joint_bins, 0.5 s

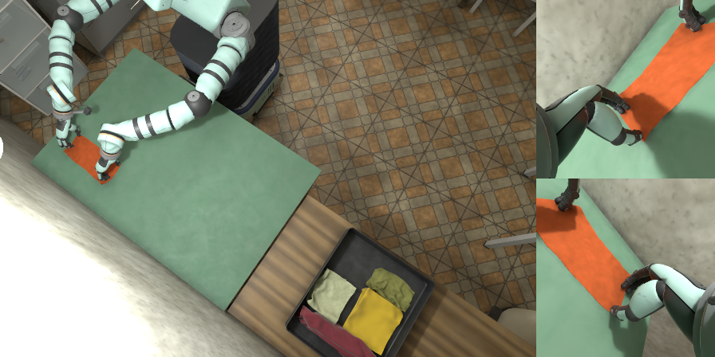R joints 116 42 -79 60 89 -70 65, 796 -88 13, 3 0 -100, 99 10 3, 34, tips 13 19 104, 17 66 105, 3 66 105. L joints 117 41 -81 54 96 -69 55, 805 105 14, -2 0 -100, -99 14 2, 42, tips 12 -13 104, 17 -67 106, 3 -69 106. Torso joints 39. Base. Camera 756 781 1245, -20 -15 -97, -57 82 -1

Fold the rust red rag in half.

129 147 124 174 123 116 162 136 128 124 128 128 128 128 128 128 128 131 155 116 188 115 129 168 123 128 128 128 127 129 127 128 131 128 128 128 128 128
